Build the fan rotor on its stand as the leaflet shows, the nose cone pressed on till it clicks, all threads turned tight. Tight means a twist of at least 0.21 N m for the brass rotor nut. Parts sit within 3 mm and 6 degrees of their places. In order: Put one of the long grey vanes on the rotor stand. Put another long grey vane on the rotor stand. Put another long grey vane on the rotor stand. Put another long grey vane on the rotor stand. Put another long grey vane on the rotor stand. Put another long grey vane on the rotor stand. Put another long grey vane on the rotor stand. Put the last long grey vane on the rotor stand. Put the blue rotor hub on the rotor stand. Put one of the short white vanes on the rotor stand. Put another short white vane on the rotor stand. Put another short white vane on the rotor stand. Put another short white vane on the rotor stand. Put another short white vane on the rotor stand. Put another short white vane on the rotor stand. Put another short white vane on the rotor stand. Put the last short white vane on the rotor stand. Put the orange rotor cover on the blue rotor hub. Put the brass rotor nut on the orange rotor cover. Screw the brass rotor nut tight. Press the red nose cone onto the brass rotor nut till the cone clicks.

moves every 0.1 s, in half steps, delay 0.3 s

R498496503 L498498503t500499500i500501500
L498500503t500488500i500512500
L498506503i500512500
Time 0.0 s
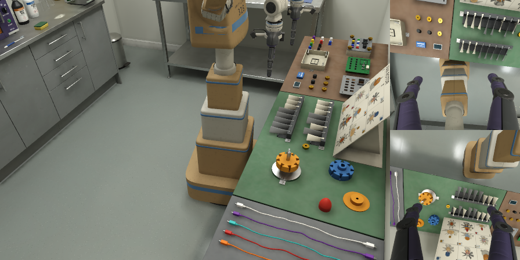C539 R567660541500600500526500597126t500426646i500574647e519567527 L609669625500600500474500403126t500575646i500426647e604587678

L498506503t500489500i500511500
Lt500493500i500511500
Lt500494500i500511500
Lt500495500i500511500
Lt500494500i500511500
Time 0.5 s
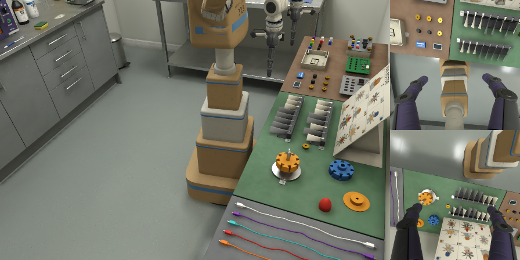C539 R567660541500600500526500597126t500426646i500574647e519567527 L609671625500600500474500403108t500562646i500438647e604588678

Lt500493500i500511500
L497498505t500492500i500511500
L496496507t500492500i500511500e497492501
R498498503 Lt500492500i500512500
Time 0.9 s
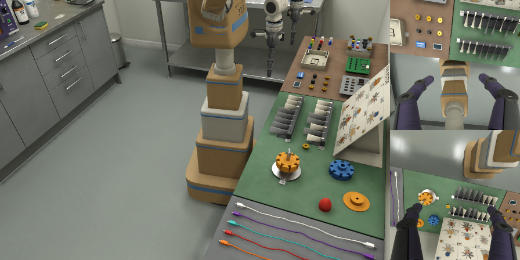C539 R567660541500600500526500597126t500426646i500574647e519567527 L609671625500600500474500403088t500555646i500451647e604588678

L497496505t500492500i500512500
Lt500493500i500512500
Lt500489500i500513500
Lt500488500i500513500
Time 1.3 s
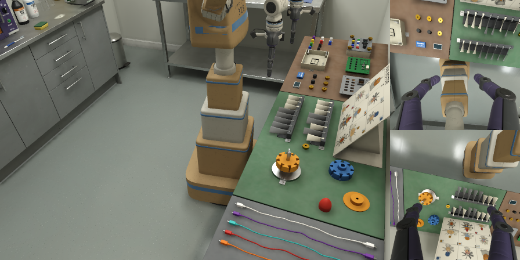C539 R567660541500600500526500597126t500426646i500574647e519567527 L609670626500600500474500403065t500545646i500464647e604587678

Lt500488500i500506500
Lt500487499i500506499
Lt500487499
Lt500496499i500508498
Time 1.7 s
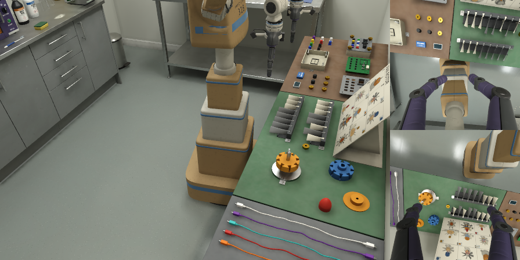C539 R567660541500600500526500597126t500426646i500574647e519567527 L609670626500600500474500403034t500531647i500480647e604587678

Lt500489495i500522491
Lt500497499i500504499
L499498506t500486495i500515492
L499498513t500501503i500489505
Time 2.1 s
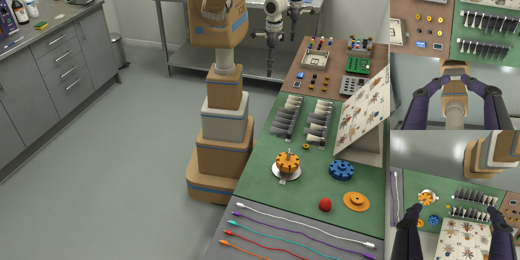C539 R567660541500600500526500597126t500426646i500574647e519567527 L609670626500600500474500403018t500519646i500485646e604587678

L500498528t500497499i500504498e507488520
L500498544t500505503i500489505e514482536
L503496559e521482549
L507496568e520478555
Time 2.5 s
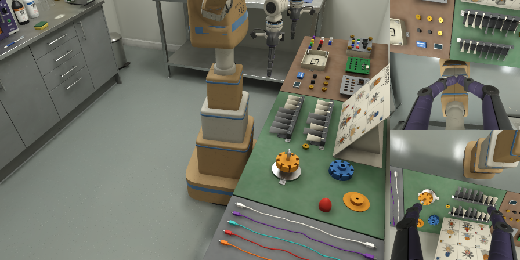C539 R567660541500600500526500597126t500426646i500574647e519567527 L609670627500600500474500403000t500511643i500496642e605586679

L506498570e519482556
L505498565
L504498550
L502498533
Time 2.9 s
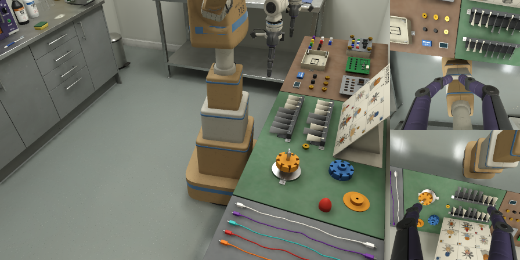C539 R567660542500600500526500597126t500426646i500574647e519567527 L610670638500600500474500403012t500515646i500487646e609582690

L500498521
hold
hold
hold
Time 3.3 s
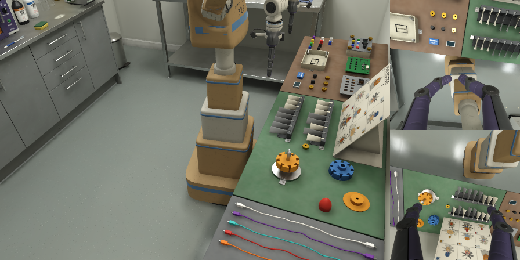C539 R567660542500600500526500597126t500426646i500574647e519568527 L611670649500600500474500403013t500515646i500486647e612580700

B500499497
B499493489
B498485476
L494496499 B497478462
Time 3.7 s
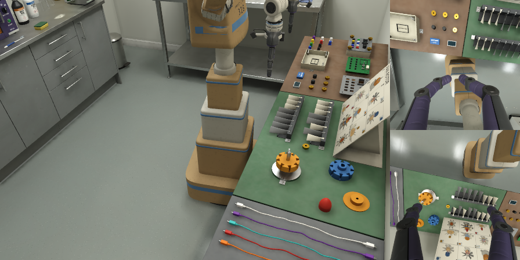C539 R567660541500600500526500597126t500426646i500574647e518568527 L611670649500600500474500403013t500515646i500486647e612580700

B496471451
B494464440
B493461434
B493458428
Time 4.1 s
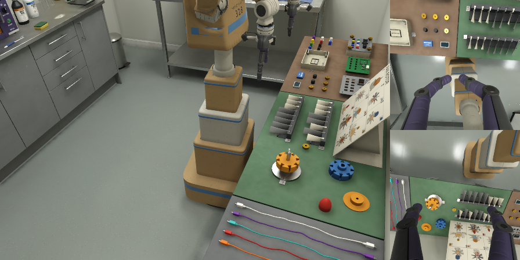C539 R552660530500600500536500593126t500426646i500574647e501568520 L607670632500600500464500407013t500515646i500486647e613580682

B493456426
B492456426
B492457427
B493460433
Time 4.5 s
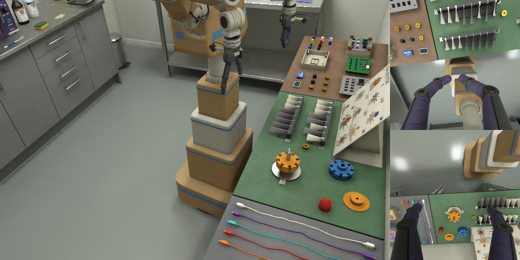C539 R522660512500600500552500585126t500426646i500574647e475568513 L594670603500600500448500415013t500515646i500486647e611580657

B495466442
B496472452
B497479464
B498486477
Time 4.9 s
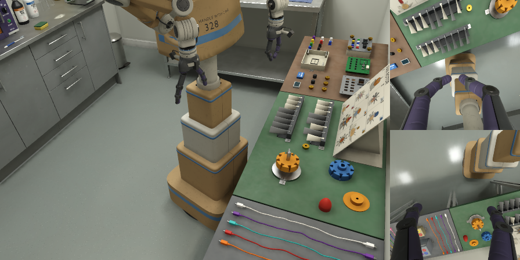C539 R480660500500600500571500571126t500426646i500574647e431567512 L572670571500600500429501429013t500515646i500486647e599580616

B499493489
B503497492
B509494482
B515488468
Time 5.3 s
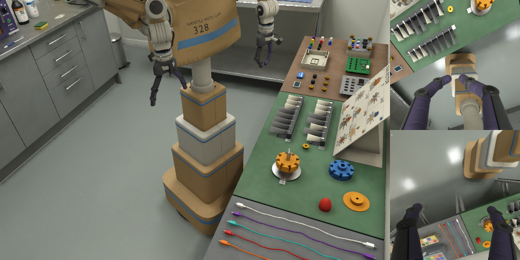C539 R466660498500600500576500565126t500426646i500574647e418567513 L563670562500600500424500435013t500515646i500486647e594580604

B521483455
B526479445
B529476436
B531474431
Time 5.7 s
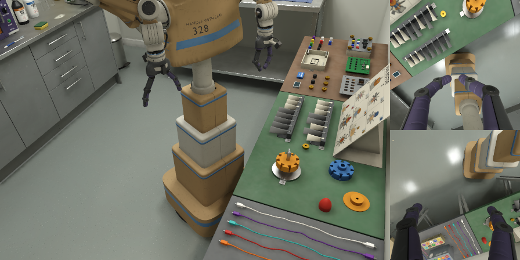C539 R457660494500600500581500558126t500426646i500574647e410568513 L559670549500600500419500442013t500515646i500486647e592581587

B533472427
B533471426
B533471426
L499498502 B530474432
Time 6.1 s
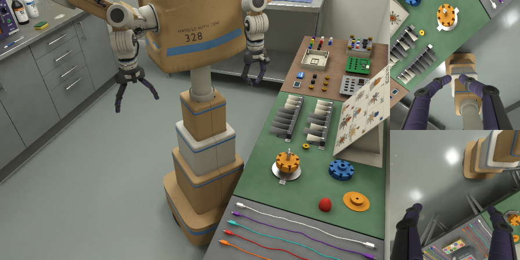C539 R432660486500600500592500540126t500426646i500574647e390568515 L544670520500600500408500460013t500515646i500486647e584580551

B528477439
B524480448
B519484459
B512490472
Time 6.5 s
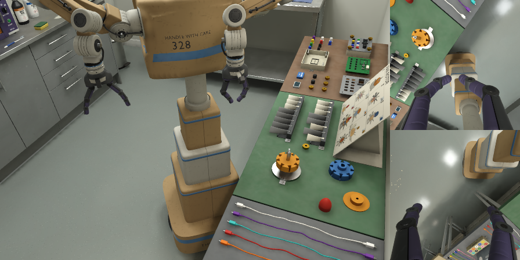C539 R406660484500600500598500520126t500426646i500574647e371568522 L522670494500600500402500480013t500515646i500486647e569580516

B507495485
hold
hold
hold
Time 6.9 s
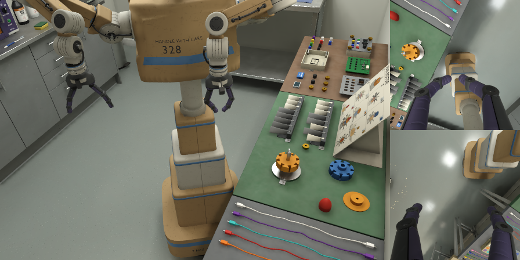C539 R395660485500600500599500512126t500426646i500574647e364567525 L512670484500600500401500488013t500515646i500486647e561580503

hold
L499498502
L508502507500498500500
L517508514499496502500
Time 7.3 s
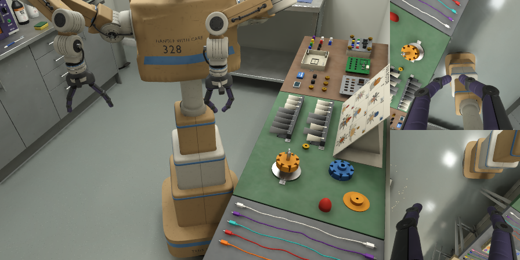C539 R396660486500600500599500511126t500426646i500574647e364567525 L512670484500600500401500489013t500515646i500486647e560580502

L528518523499492502500
L542528531499490502500
L556540539500486504500
L568550546500482504500
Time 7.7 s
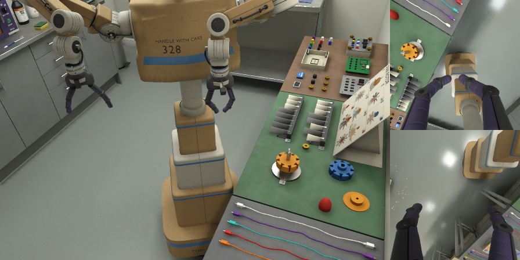C539 R395660485500600500599500511126t500426646i500574647e364568525 L515673487500600500401500485013t500515646i500486647e564582502

L583560549500478504500
L591562549500476504500
L597562548498476503500
L599562545497476505500e597550544
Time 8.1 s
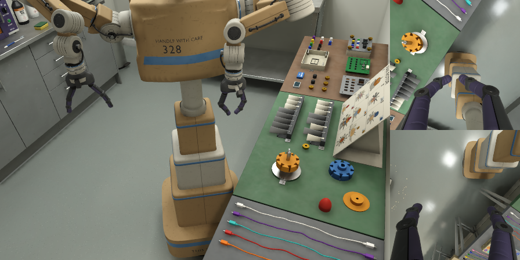C539 R396660485500600500599500511126t500426646i500574647e364568525 L527682494497600499403497475013t500516646i500486647e574587502

L599558545497474505500
L602552546498474503500
L601548553498474503500
L598546558497474505500e600562628
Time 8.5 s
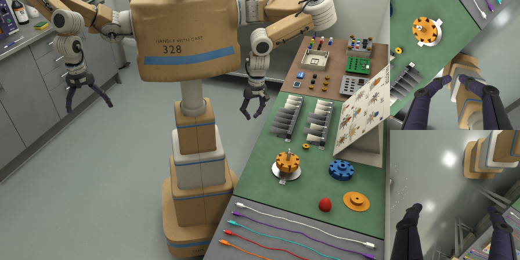C539 R396660485500600500599500511126t500426646i500574647e364568525 L547696504493600497410492458013t500516646i500486647e595598509

L593542567495474504500e587562655
L588540575496474502500e564550667
L581540585496472502500
L573540590496472502500
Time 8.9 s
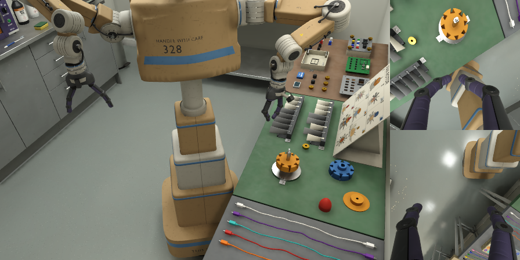C539 R396660485500600500599500511126t500426646i500574647e364568525 L571708517490599493422487439013t500516646i500486647e622614540

L563542596495472504500
L554544600494474503500e482478637
L545548599494476503500e482466589
L545552599495474502500e489464540
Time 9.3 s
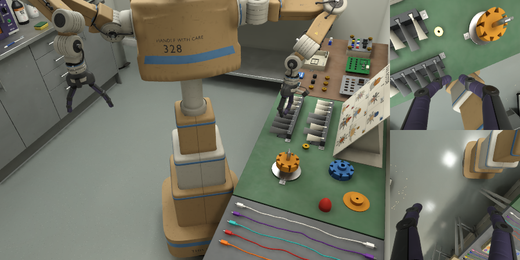C539 R396660485500600500599500511126t500426646i500574647e364567525 L587717536489599488437484424013t500516646i500486647e626617577

L540554587495476502500e500484496
L533552572495482502500e508506465
L526548556495486502500e512528454
L518542538496488500500e509538455
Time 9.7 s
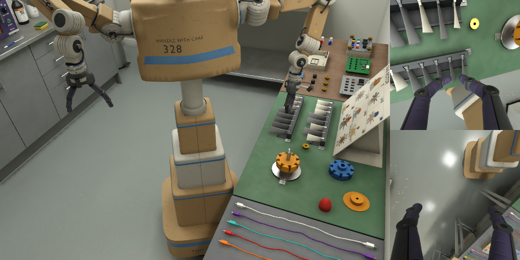C539 R396660485500600500599500511126t500426646i500574647e364568525 L596729557490598483452480415013t500516646i500486647e624611588

L509534521
L504524509498496499500
L499514502
L497508501
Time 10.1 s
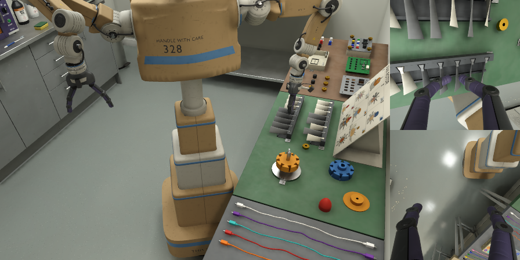C539 R396660485500600500599500511126t500426646i500574647e364568525 L600738566490598480459478412013t500516646i500486647e626616580

hold
L500500500500500500500
L500498500
hold
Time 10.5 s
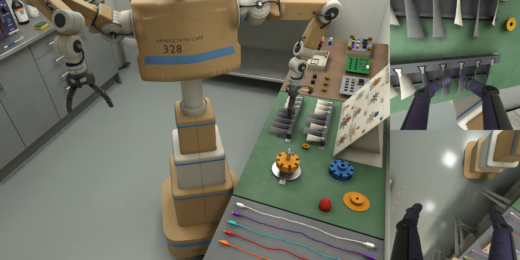C539 R396660485500600500599500511126t500426646i500574647e364568525 L601742566491597480460478411013t500516646i500486647e626621576

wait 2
L497498501
L496498500
L496498500
hold
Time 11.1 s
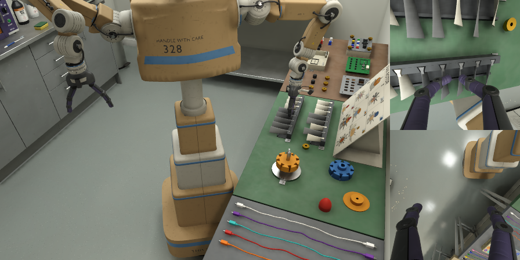C539 R396660485500600500599500511126t500426646i500574647e364568525 L601742566491597480460478411013t500516646i500486647e626621576

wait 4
L498498499
L496500495
L493506492
L493510489
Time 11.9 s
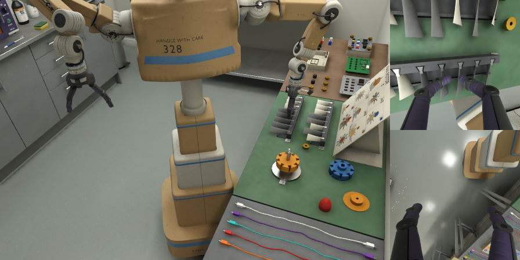C539 R396660485500600500599500511126t500426646i500574647e364568525 L600742565491597480460478411013t500516646i500486647e626621576

L493514487
L494518490e496522491
L497520494e497522494
L497520498e497522494
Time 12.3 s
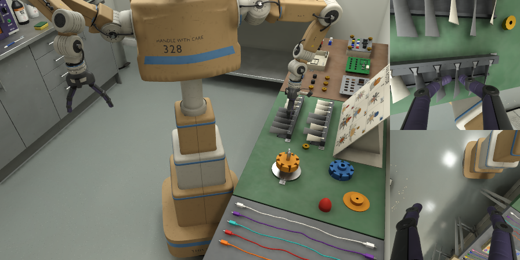C539 R396660485500600500599500511126t500426646i500574647e364568525 L599744563491597480460478411013t500516646i500486647e626624573

L498514496
L497506501
L499502502
hold
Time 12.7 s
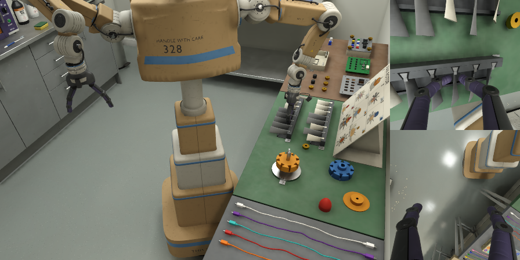C539 R396660485500600500599500511126t500426646i500574647e364568525 L599749561491597480460478411013t500516646i500486647e626628572

hold
Li500499500
Lt500495500i500505500
hold
Lt500495500i500505500
Lt500495500i500506500
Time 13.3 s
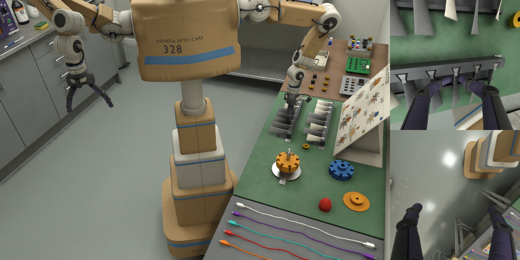C539 R396660485500600500599500511126t500426646i500574647e364568525 L599749561491597480460478411013t500516646i500486647e625629572

Lt500495500i500505500
Lt500496498i500506497
Lt500488493i500520489
Lt500479487i500532479
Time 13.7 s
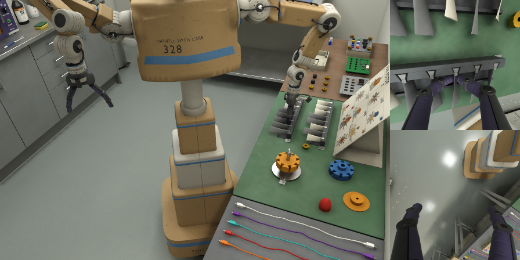C539 R396660485500600500599500511126t500426646i500574647e364568525 L599749561491597480460478411003t500510646i500490647e625629572

Lt500477486i500534477
L499492502t500477487
L499486502
L499478502
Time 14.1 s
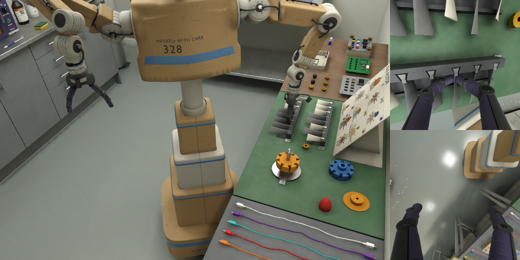C539 R396660485500600500599500511126t500426646i500574647e364568525 L599749561491597480460478411000t500508645i500493646e625629572

L499470502
L498460499500496500500
L498454496500492500500
L497452489500480500500
